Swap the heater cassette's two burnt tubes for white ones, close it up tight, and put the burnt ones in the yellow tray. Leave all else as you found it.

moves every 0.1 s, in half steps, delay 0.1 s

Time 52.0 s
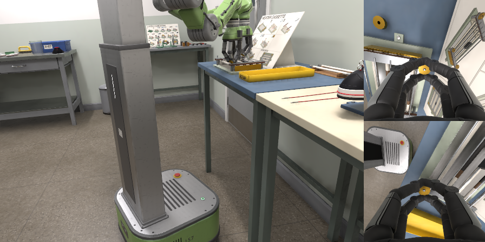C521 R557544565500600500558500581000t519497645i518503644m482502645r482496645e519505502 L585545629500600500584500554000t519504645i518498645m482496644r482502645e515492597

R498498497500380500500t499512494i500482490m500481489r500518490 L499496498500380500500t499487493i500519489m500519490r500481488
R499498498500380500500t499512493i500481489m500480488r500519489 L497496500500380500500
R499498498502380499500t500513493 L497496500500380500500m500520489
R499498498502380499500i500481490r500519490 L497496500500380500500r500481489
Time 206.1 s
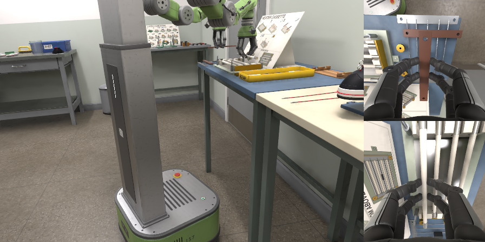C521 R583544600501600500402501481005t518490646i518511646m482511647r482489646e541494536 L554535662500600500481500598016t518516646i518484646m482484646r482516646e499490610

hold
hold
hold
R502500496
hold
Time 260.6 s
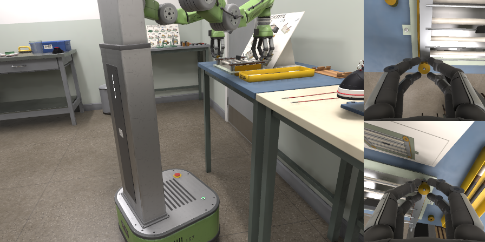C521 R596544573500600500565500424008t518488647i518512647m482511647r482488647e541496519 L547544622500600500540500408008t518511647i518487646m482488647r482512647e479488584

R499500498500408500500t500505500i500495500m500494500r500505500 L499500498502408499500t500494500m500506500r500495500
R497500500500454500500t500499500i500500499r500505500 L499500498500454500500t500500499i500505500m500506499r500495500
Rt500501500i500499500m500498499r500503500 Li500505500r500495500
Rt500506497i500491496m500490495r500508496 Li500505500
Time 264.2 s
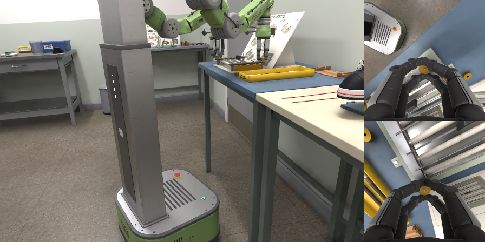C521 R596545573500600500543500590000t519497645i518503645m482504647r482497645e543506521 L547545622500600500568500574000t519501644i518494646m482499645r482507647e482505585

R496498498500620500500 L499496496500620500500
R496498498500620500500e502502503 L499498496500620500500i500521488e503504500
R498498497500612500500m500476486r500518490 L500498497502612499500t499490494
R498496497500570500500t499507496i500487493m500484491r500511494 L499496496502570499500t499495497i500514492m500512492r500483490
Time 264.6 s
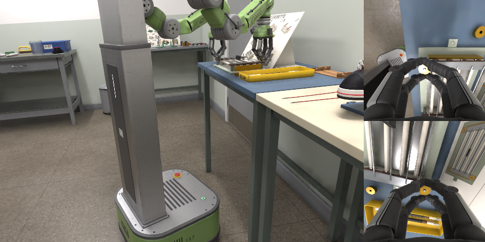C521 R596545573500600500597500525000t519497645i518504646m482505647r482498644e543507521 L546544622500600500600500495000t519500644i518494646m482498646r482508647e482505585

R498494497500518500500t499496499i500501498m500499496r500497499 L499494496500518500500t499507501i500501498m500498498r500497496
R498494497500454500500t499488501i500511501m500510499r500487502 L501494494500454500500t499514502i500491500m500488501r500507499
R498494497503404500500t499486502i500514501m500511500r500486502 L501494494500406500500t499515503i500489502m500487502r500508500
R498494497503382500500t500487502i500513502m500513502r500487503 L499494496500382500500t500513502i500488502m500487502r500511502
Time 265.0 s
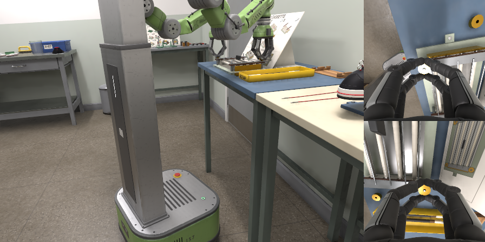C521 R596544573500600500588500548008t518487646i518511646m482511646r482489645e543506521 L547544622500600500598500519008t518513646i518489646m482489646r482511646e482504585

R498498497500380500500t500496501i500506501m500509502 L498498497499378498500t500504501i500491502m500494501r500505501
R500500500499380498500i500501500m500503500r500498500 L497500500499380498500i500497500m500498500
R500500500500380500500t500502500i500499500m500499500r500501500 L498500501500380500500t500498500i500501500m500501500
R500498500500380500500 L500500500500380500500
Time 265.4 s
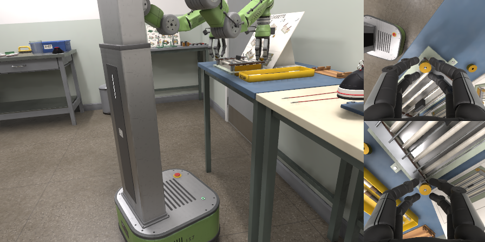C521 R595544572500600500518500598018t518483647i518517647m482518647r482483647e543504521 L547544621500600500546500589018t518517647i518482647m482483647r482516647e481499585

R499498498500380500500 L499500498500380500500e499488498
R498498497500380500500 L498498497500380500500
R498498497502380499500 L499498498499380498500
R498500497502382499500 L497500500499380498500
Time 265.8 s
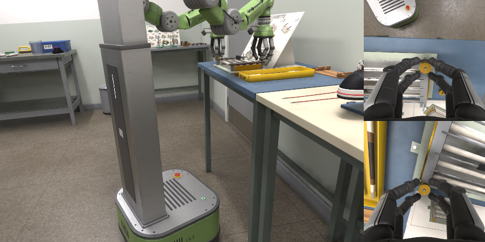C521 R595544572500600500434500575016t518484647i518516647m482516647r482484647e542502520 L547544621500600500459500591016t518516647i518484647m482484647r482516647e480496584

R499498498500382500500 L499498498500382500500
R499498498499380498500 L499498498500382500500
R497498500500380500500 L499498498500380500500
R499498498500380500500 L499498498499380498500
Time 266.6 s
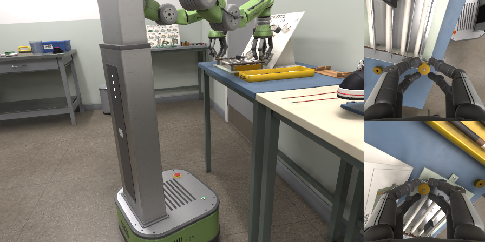C521 R595544572500600500440500420016t518484647i518516647m482516647r482484647e542497519 L547544621500600500420500440016t518516647i518484647m482484647r482516647e479488584

R499498498502380499500 L499498498500382500500e503506500
R499498498502380499500e500508500 L499498498500380500500
R499498498500380500500t500503500i500497500m500497500r500503500 L499498498499380498500t500497500i500503500m500503500r500497500e501502502
R499500498500380500500t500505500i500495500m500495500r500505500e502500503 L498500497499380498500t500495500i500505500m500506500r500495500
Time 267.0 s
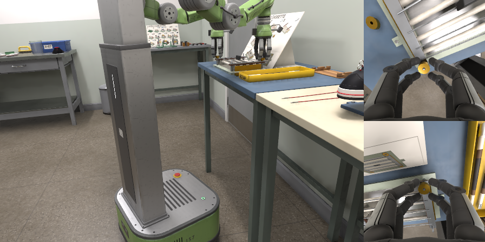C521 R595544572500600500525500403015t518484647i518516647m482516647r482485647e542497519 L547544621500600500495500400015t518515647i518484647m482485647r482516647e479489584

R499498498500380500500t500505500i500495500m500495500r500505500 L500496500502380499500t500495500i500506500r500495500e501500502
R498500497502380499500t500505500i500495500m500495500r500505500 L498502497500380500500t500495500i500506500m500506500r500495500
R499500498502388499500t500505500i500495500m500495500r500505500 L499502498500388500500t500495500i500506500m500506500r500495500
R499502498500430500500t500505500i500495500m500495500r500505500 L499502498500430500500t500495500i500506500m500506500r500495500
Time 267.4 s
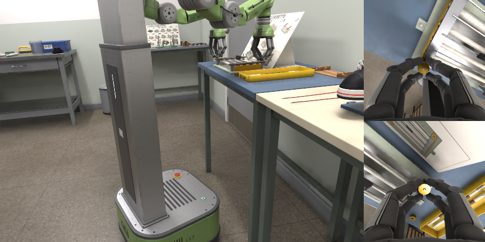C521 R596544572500600500590500457003t518491647i518510647m482510647r482491647e541495519 L547544621500600500574500432001t518509647i518491647m482491647r482510647e479487584

Rt500505500i500494500m500495500r500505500 L499500498500474500500t500495500i500499500r500495500
R498500497500496500500t500503499i500496498m500496498r500504498 L498498497t500496498i500505498m500507497r500495498
Rt500507496i500489494m500490494r500510494 Lt500491495i500514493m500515492r500487493
Rt500510494i500484491m500484491r500516491 Lt500484492i500524488m500524487r500479488
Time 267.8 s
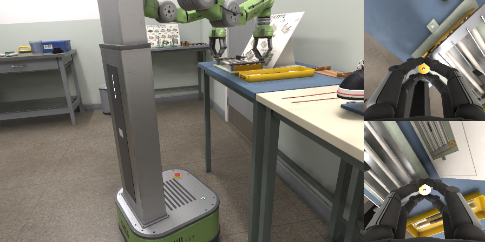C521 R595545573500600500595500468000t519494646i518508647m482506646r482494646e541495519 L547544621500600500581500441000t518506647i518493646m482494647r482506646e479486584

R499498498500510500500 L498498497500510500500t500483491i500525487m500525486r500478488
R498496497500550500500m500486493 L498498497500550500500t500486493i500520489
R498496497500594500500i500485493e502502503 L499498496502594499500e503522500
R498496497500616500500t500508496i500486493m500486493r500514493 L499498496502616499500i500521488
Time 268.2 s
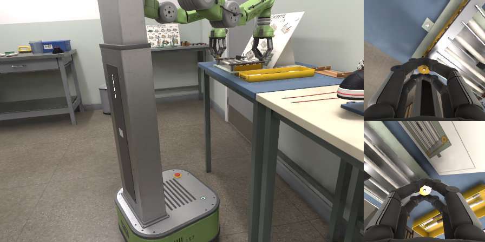C521 R596545573500600500577500437000t519497644i518504645m482504645r482497644e541495519 L547544622500600500555500417000t519503646i518496646m482496646r482503645e479488584

R498496497500620500500t499509495i500485492m500484492r500515492 L499498496500620500500
R498496497500620500500t499511495i500483491m500482491r500517491 L499498498501620502500
R496496498502620499500t499512494i500482490m500481490r500518490 L499498498500620500500i500523487
R496496498500622500500e500508500 L499498496500622500500e508522504
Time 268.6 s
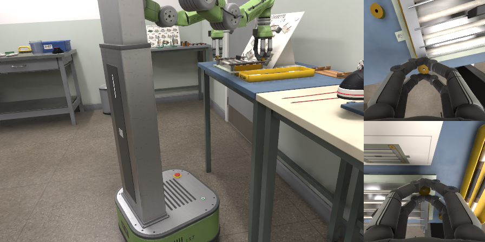C521 R596545572500600500500500400000t519496645i518503645m482504645r482497645e542498519 L547544622500600500470500405000t519502645i518495646m482497646r482503645e479492584

R497498500500622500500t499514493i500481489m500480489r500519490 L500498497500620500500
R499498498500622500500 L500498497500620500500
R498496497500620500500 L499498496500620500500
R498498497500620500500r500519489 L501498494501620502500
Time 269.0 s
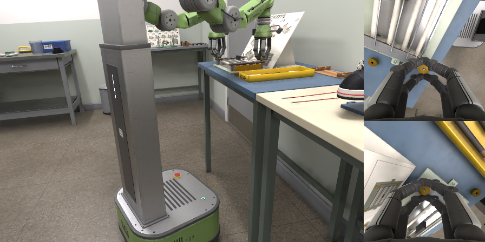C521 R595544573500600500421500438000t519496646i518503645m482503645r482497645e542500519 L546544622501600500407501464000t519502645i518495646m482497646r482503645e480496584

R498498497500620500500t499515492 L501498494501620502500
R498498497500620500500 L501498494500620500500
R498498497500620500500 L499498496500620500500
R498498497501620502500 L499498496500620500500
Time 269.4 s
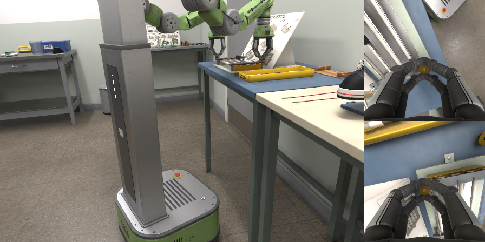C521 R595545573501600500403501523000t519496646i518503645m482503645r482498645e542503520 L547544622500600500413500550000t519502645i518496646m482498646r482504645e481499585

R498498497501620502500m500480488 L499498496503620500500
R498498497500620500500 L499498496503620500500
R498498497500620500500 L498498497500620500500m500520488
R498498497501620502500m500479488 L498498497500620500500
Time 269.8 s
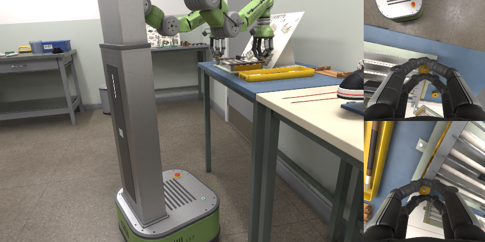C521 R596545573501600500456500590000t519495646i518503645m482505646r482498645e543505520 L547544621500600500485500599000t519503646i518496646m482499645r482506646e481502585

R498498497501620502500 L499498498501622502500r500477487
R498498497500620500500 L499498498501622502500
R496498498500620500500 L499498498500620500500t499489494i500520489m500516491r500479489e503498500
R496498498500620500500m500476487 L499498498502620499500t499488493i500523487m500518489r500477487
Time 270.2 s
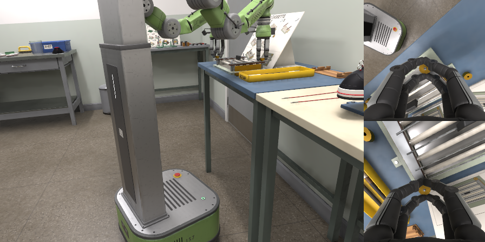C521 R596544573501600500543500590000t519494647i518503645m482507647r482499644e543506521 L546544621500600500568500573000t520502645i518493647m482499645r482508647e482504585

R496498498501620502500e501500502 L500498497502620499500t499487493i500525486m500519489r500475487e503500500
R496500498501622502500 L503498498500620500500
R497500500501614502500 L503498498500612500500r500474486
R499500498500572500500 L503498498500572500500
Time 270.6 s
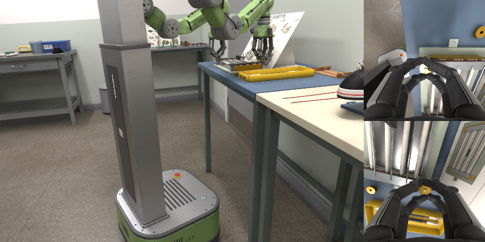C521 R595544572500600500597500526000t519493647i518503644m482509648r482500644e544507521 L546544621500600500600500496000t520501645i518492647m482500644r482507647e482505585

hold
R499498498500506500500
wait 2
Rr500516491 L499498498500500500500
Lm500519489
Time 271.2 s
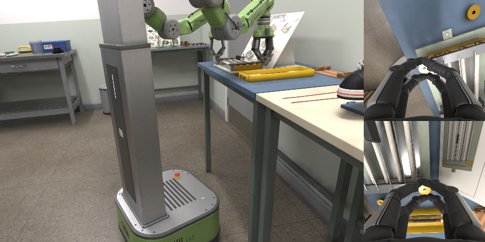C521 R595544572500600500599500515000t519493647i518502644m482509648r482501643e544507521 L546544622500600500599500484000t520499644i518492648m482500645r482509648e483506586

Li500527485
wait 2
Rt500513493i500487493m500479489r500510494 L500498497t499495497i500520489m500513493r500479489
Rt500501497i500502499m500494495r500495500 Lt499507500i500505495m500497499r500495495
Rt500490499i500515502m500507499r500482503 L502498496500500497500t499519502i500490498m500483501r500508498
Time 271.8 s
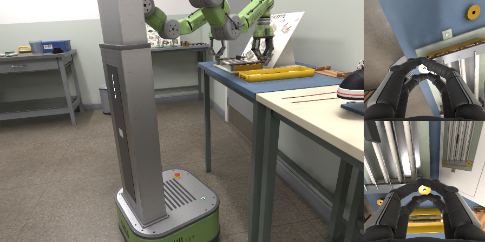C521 R596544573500600500599500515000t519491647i518502644m482510648r482500643e544507521 L546544622499600500599501484000t519501644i518492648m482499644r482509648e483506586

Rt499488499i500519502m500510499r500479503 Lt499520502i500487499m500481502r500511499
Ri500522504r500475505 Lt499517503i500487501r500510501
Rt500496500i500524505r500473506 L496498498t500507501i500493501m500491502
R496500498i500510502m500502500r500486503 Lt500501500i500498500m500497500
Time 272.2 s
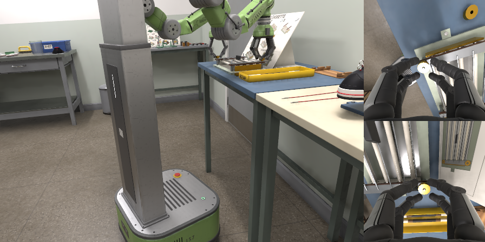C521 R596544572500600500599500514025t518480646i518521646m482519647r482479646e544507521 L547544621501600501599499484026t518521646i518480647m482481646r482519647e482506585

Ri500500501r500500501 Lt500498500i500501500
Ri500495500r500506500 L499498498m500501500r500499500
R499496498m500499500 L499496498
R499480498t500501501 L499482498i500501500
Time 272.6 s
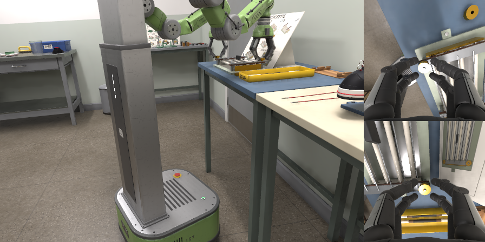C521 R595544573500600500599500514024t519480646i518520647m482520647r482479647e544507521 L547544621501600501599499484023t518519646i518480647m482481646r482519647e482506585

R498464497i500498500r500502500 L499466498500498500500t500499500
R486464488500486500500t500501500 L506466505500486500500
R472476479500468500500 L518474514500472500500
R462484473500440500500 L524484519500444500500
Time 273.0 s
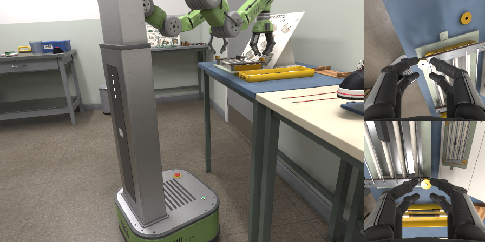C521 R593538570500600500597500525021t519481647i518519647m482519647r482481647e542503519 L549538623500600500600500494022t518519646i518481647m482481647r482519647e485501587

R461490472500414500500 L528490521500418500500
R461496472498400501500 L531494524500402500500
R461498472498394501500 L531494524499396498500
R460498473498390501500 L530494523500394497500
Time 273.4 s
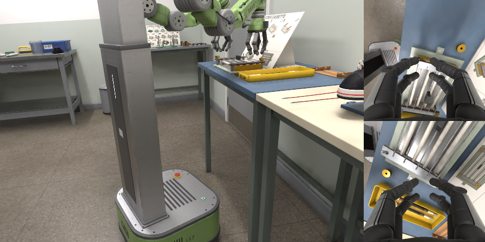C521 R585537565500600500558500582021t519481646i518518647m482519647r482481647e534502513 L555537628500600500581500559021t518518646i518481647m482481647r482519647e491495591

R458498471500390500500 L528496524502394499500
R458500471500392500500 L528496524502394499500
R461500472498392501500e482496483 L530498523502394499500e525460516
R461500472498390501500 L530498523500394497500
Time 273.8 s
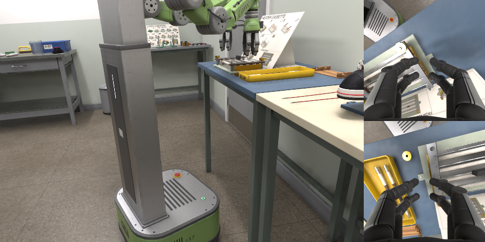C521 R576536559500600500480500598021t519481646i518518647m482519647r482481647e526500505 L562536633500600500515500599021t518518646i518481647m482481647r482519647e497488595

R461502472500390500500 L531500524500392497500
R458506471500392500500 L530502523500394500500
R460508473500392500500 L530502523502394499500
R462514473500392500500 L528504521500394497500
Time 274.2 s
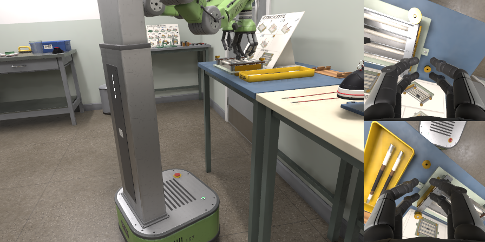C521 R568537553500600501415500552021t519481646i518518647m482519647r482481647e519499498 L569537639499600500439500580021t518518646i518481647m482481647r482519647e503481599

R465520474499394498500 L527508522500394497500
R470528477497410500500 L526514521502394499500e527488520
R476536485498432501500 L524518519502396499500e526492518
R486540491500460500500 L519526516500414497500
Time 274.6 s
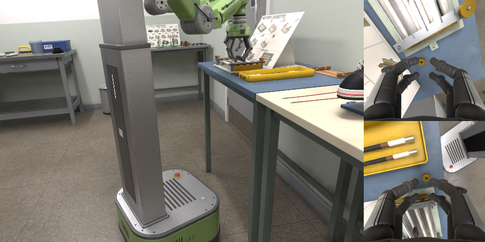C521 R561543548500600500401500488021t519481646i518518647m482519647r482481647e513500491 L575540644500600500401499513021t518518646i518481647m482481647r482519647e509477603

R494538495500484500500 L513530510500436497500
R498524497 L505534504502462499500
R499508498 L501534502502486499500
Re494460495 L499522498
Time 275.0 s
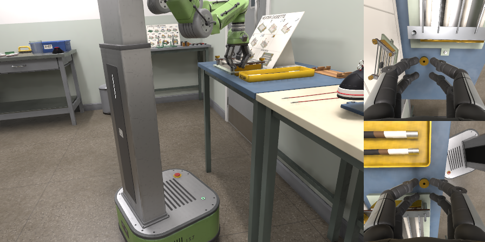C521 R561549548500600500402500481021t519481646i518518647m482519647r482481647e512502490 L577548645500600500402500481021t518518646i518481647m482481647r482519647e511477605

hold
Re494460495
Re494460495
hold
hold
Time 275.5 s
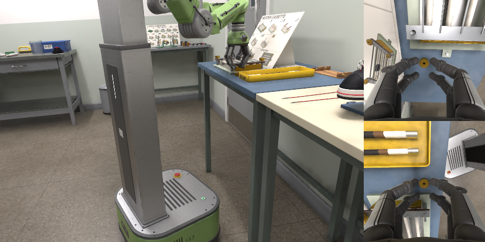C521 R561549548500600500402500481021t519481646i518518647m482519647r482481647e512502490 L577549645500600501402500482021t518518646i518481647m482481647r482519647e511478605

R499518498 L498518501498498501500
R499536498502500499500 L498536504
R500538500 L498538504
R500528500t500502500i500497500m500497500r500504500 L498530501t500498500i500503500m500503500r500497500
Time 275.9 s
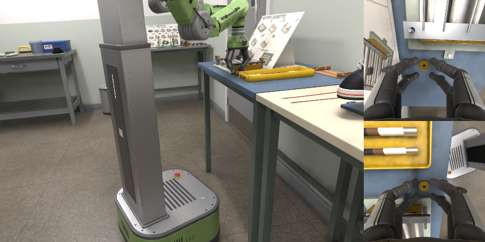C521 R561555548500600500402500481021t519481646i518518647m482519647r482481647e512505490 L577555646499600500402499481021t518518646i518481647m482481647r482519647e512479606

R499518498t500505500i500494500m500495500r500506500 L499518498t500496500i500505500m500505500r500495500
R498510497m500495500r500506500 L499508498t500496500i500505500m500505500r500495500
Rt500505500i500494500m500495500r500506500 Lt500496500i500505500m500505500r500494500
Rt500505500i500494500m500495500r500506500 L498500497t500496500i500506500m500505500r500494500
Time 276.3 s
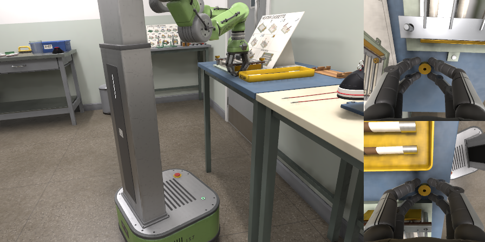C521 R561558548500600500402500481010t519486646i518513647m482514647r482487647e511506489 L577557646500600500402500481012t518514646i518486647m482486647r482513647e513480606

Rt500505500i500494500m500495500r500506500 Lt500496500i500506500m500505500r500494500
Rt500505500i500494500m500495500r500506500 Lt500496500i500506500m500505500r500494500
Rt500505500i500495499m500495499r500505499 Lt500496500i500506500m500505500r500494500
Rt500505500m500494500 Lt500496500m500505500
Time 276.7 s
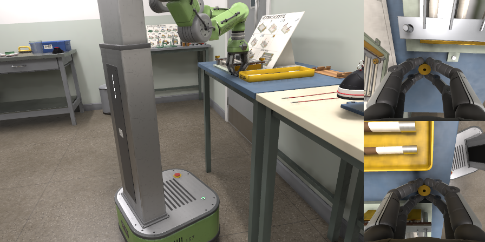C521 R561558548500600500402500481000t519492647i518507647m482508647r482493647e511506489 L577558646500600500402500481001t518509646i518492647m482492647r482507647e513480606

Rt500503499i500493497m500494498r500507497 Lt500496500
Rt500507496i500487494m500488495r500513494 Lt500498499i500505498m500504498r500495498
Rt500511494i500482491m500484491r500518491 Lt500494497i500511495m500510495r500489495
Rm500484492 Lt500490495i500517492m500516492r500484492
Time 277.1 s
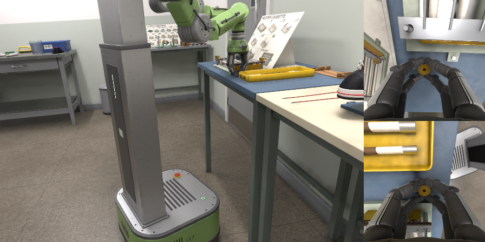C521 R561558548500600500402500481000t519494646i518505647m482506646r482495647e511506489 L577558646500600500402500481000t518507646i518494647m482493647r482506647e513480606

Ri500483492 Lt500489495i500517491m500517492r500483491
R499492498m500487494r500514493 L497492500
R499484498t499507497i500489495m500490495r500511495 L497482500r500485493
R497470500 L499472498i500513494
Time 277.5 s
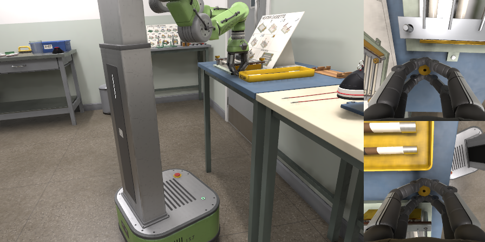C521 R561556548500600501402500481000t519496646i518502646m482504646r482498646e511505489 L577556646500600500402500481000t519505645i518498645m482497646r482503646e512479606

R497460500500498500500t499506497i500491495m500492496r500510495 L499464498
R499458498500496500500i500490495m500491496 L496460498
R499462498498492501500t499507496i500488494m500489495r500512494 L498460497500496500500t499493497i500510495m500512495r500488494
R498466501500472500500t499509496i500487494m500487494r500513494 L500462497500480500500t499494498i500508496m500509496r500491495e501494502
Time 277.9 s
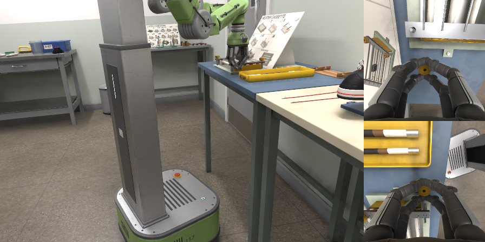C521 R561548548500600500402500478000t519495646i518502646m482504646r482498646e512502490 L577548646500600500402500480000t519505646i518499646m482496646r482502647e511477605

R498470501500448500500e502490503 L500466497500462500500i500509495r500489494e503498500
R498472501500422500500i500487493r500513493 L501468494500440500500m500510495
R498470507500404500500r500514492e504486505 L501470492498420501500t500493497i500511495m500511495r500488495e504486499
R496472508499398498500r500513493e505494506 L502472489498410501500t500492496i500512494m500513494r500487494e504488499
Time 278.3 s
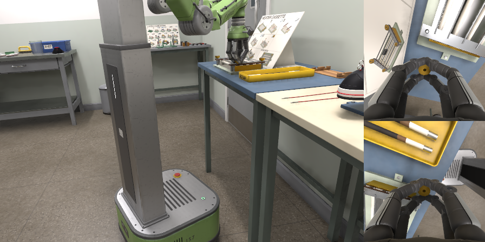C521 R561541549500600501427501431000t519495646i518502646m482504646r482498646e513498491 L577542645500600500419500441000t519505646i518498646m482496646r482502646e512475605

R496474511499396498500m500486493r500513493e506502508 L503472488500406500500t500493496i500509495m500511494r500490494e505486496
R495476516500394500500e507502510 L505476484500404500500t499491495i500514492m500515492r500484491e505490494
R494480519500394500500e508502511 L509480478500406500500t499492496i500510494m500513494r500488493e507494492
R494486522497394500500e507502510 L511484474500406500500t499491496i500513493m500514493r500486492e507498490
